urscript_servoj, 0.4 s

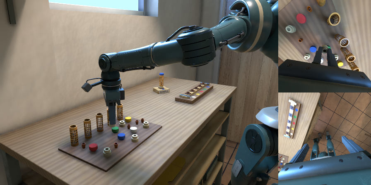R joints 116 35 -86 103 -65 103 -109, 399 -121 377, 0 0 -100, 0 -100 0, 110. L joints 102 137 -110 89 -99 77 -127, 39 676 69, 1 0 -100, 99 14 1, 18. Torso joints 479. Base. Camera -690 648 392, 95 -9 -29, -10 -100 0
servoj([2.0169, 0.6102, -1.5025, 1.7929, -1.1340, 1.7945, -1.8940]) # right
rq_move(0) # right
servoj([1.7827, 2.3872, -1.9284, 1.5601, -1.7201, 1.3512, -2.2105]) # left
rq_move(213) # left
set_torso([0.479])
set_base([0.000, 0.000, 0.0000])

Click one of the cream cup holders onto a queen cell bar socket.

servoj([2.0153, 0.6111, -1.5032, 1.7948, -1.1353, 1.7926, -1.8935]) # right
servoj([1.7926, 2.3106, -1.9767, 1.8279, -1.7735, 1.3721, -1.8985]) # left
rq_move(219) # left
set_base([0.000, 0.000, 0.0001])
